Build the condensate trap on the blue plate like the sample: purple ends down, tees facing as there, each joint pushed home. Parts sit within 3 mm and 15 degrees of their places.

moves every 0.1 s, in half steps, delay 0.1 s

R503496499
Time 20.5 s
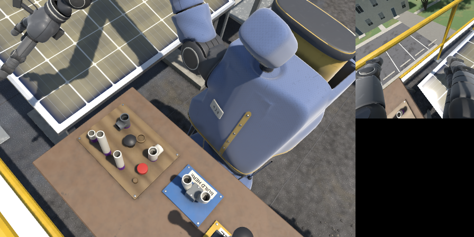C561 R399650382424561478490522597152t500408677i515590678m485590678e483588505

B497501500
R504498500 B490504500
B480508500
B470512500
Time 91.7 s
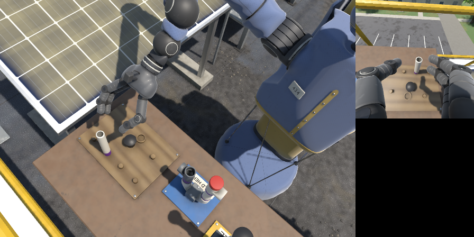C561 R468679348445563445430500571065t500455677i515543678m485543678e510621502

R488520497
R498510496
hold
R503496499
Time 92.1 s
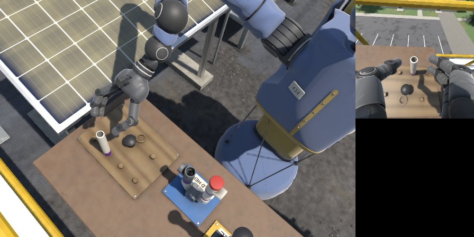C561 R463684348444563446430500572065t500455677i515543678m485543678e508625503

hold
R501500498t500504500i500496500m500496500
R496516491t500512500i500488500m500488500
R492536482t500512500m500488500
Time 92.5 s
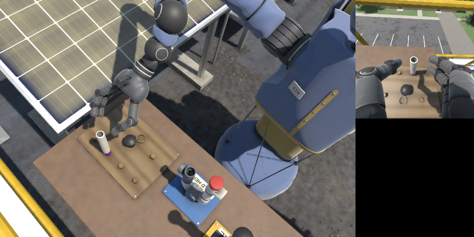C561 R463685348444563446430500572062t500457677i515542678m485542678e508625502

R486550476t500512500i500488500m500488500e483516478
R482550475t500512500i500488500m500487500e484514479
R485542482t500512500i500488500m500487500
R490530489t500512500i500488500m500487500
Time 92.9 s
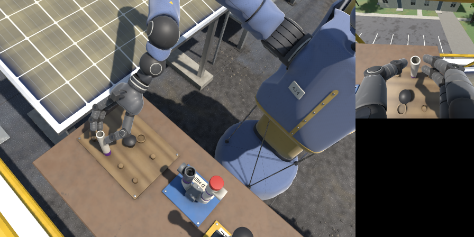C561 R459696343444563446430500572032t500473677i515527678m485527678e505627497

R498516496m500493500
Rt500509496i500494497m500493497
R503500499t500522489i500484493m500483492
Rt500533481i500475488m500474487
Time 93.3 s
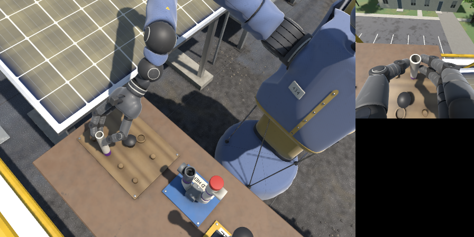C561 R458699342444563446430500572020t500478677i515521678m485520679e504629496

Rt500533482i500475489m500474488
Rt500533482i500473488m500473488
Rt500532483
hold
R503496499
R503484499
R503470499
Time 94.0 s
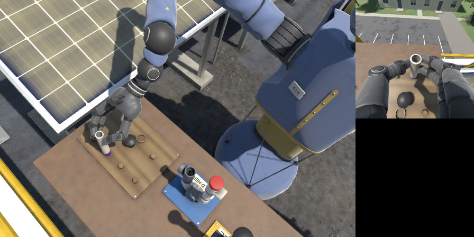C561 R458699342444563446430500572017t500480675i515521678m485519677e504629496

R508454498
R516442493
R531434486502498501500e513466489
R547434479503496499500e516456481
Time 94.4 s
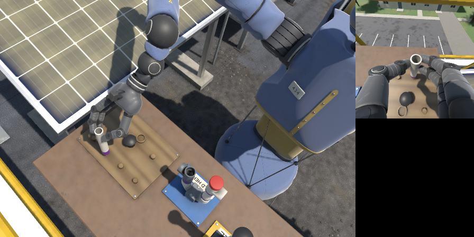C561 R459690341444563446430500572017t500480675i515521678m485519677e505625496

R564434470503496499500e517452475
R575438468503496499500e517452468
R581442464504494498500e518452466
R583444461505492499500e520450463
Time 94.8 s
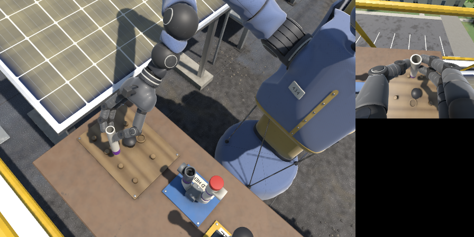C561 R471677336446564445428499570017t500480675i515521678m485519677e509614490

R586450460505492499500e521450461
R586450460504492498500e522452462
R585450462504492498500e524454463
R585450462505492499500e525456461
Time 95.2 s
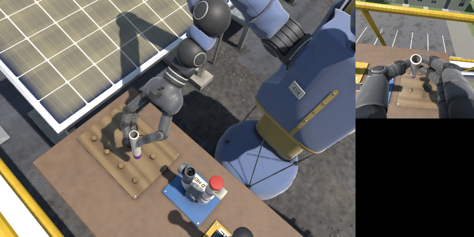C561 R490666327450567444424498565017t500481675i515521677m485519677e515601481

R585450462e529454459
R583454461503494499500e528458461
R577460464503494499500e526464464
R568468471503496499500e522470467
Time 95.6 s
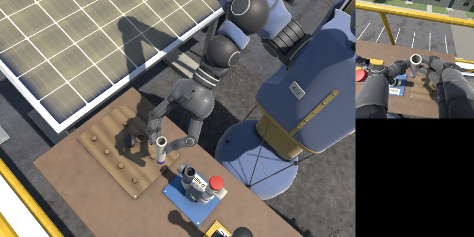C561 R508656319453569444421497562017t500481675i515521677m485519677e522590471

R559478475503496499500e516476472
R548486477e512482479
R531500486
R518508492501498498500
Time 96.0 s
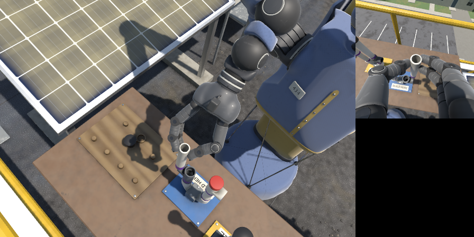C561 R520651313455570444420496560017t500481675i515521678m485519677e527583463

R509506496
hold
hold
hold
